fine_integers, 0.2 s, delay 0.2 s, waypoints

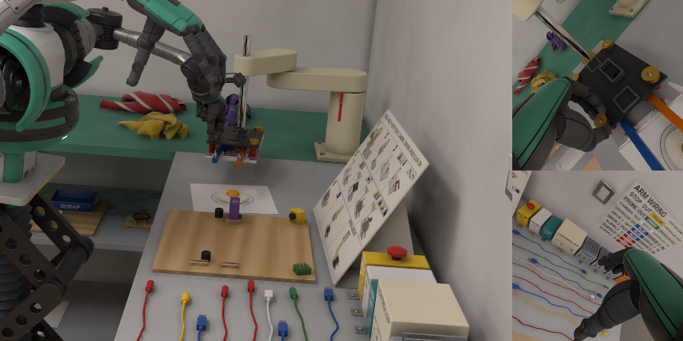R 393 -472 456, 0 0 -100, 100 0 0, 96, tips 15 -12 123, 21 106 124, 4 106 125, -13 107 122, -28 104 102. L 363 428 131, 0 0 -100, -23 -97 0, 15, tips 19 -31 124, 24 -62 125, 6 -61 125, -10 -43 55, -22 -42 51. Base. Camera 566 -1638 713, -4 95 -31, 99 7 8
39305,-47200,45586,22203,22194,49,9600,1495,-1199,12308,2111,10568,12423,395,10623,12529,-1254,10673,12161,-2816,10439,10221,36320,42759,13056,-31170,3636,74,1539,1885,-3150,12401,2364,-6249,12469,558,-6127,12460,-975,-4277,5549,-2196,-4185,5075,0,0,0

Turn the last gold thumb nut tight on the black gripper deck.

39285,-47191,45583,22217,22213,-9,9600,1493,-1192,12310,2113,10562,12425,393,10616,12531,-1256,10666,12164,-2816,10434,10224,36309,42749,13028,-31191,3484,41,1609,1887,-3044,12402,2376,-6349,12469,556,-6230,12463,-1024,-4230,5587,-2122,-4081,5184,-4,5,4
